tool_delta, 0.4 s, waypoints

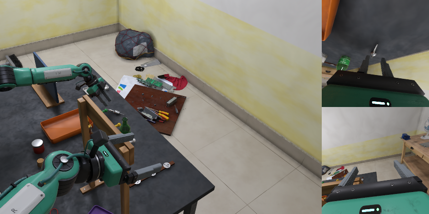R -12 555 519, 78 26 57, 59 1 -81, 110. L -224 1016 1304, 57 80 -17, 29 0 96, 34. Base. Camera 1081, 4 62 78, 100 -6 0

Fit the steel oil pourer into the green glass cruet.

R500500500500500500500 L503496516501500501492
